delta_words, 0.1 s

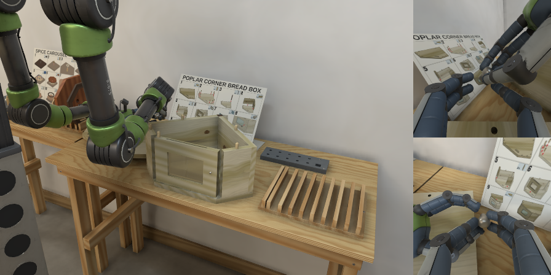R -194 513 1318, 12 67 73, 99 -12 -6, 12, tips 0 -14 145, 12 16 146, -12 15 146. L -208 531 1334, 99 4 9, 8 24 -97, 30, tips 0 24 145, 12 -23 147, -12 -22 146. Base. Camera 654, 1 42 91, 100 -2 0

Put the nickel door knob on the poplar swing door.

R right 0 close 12t500510496i500492498m500492497 L left 20 near 3 open 1t500500500i500500500m500500500 B500500500
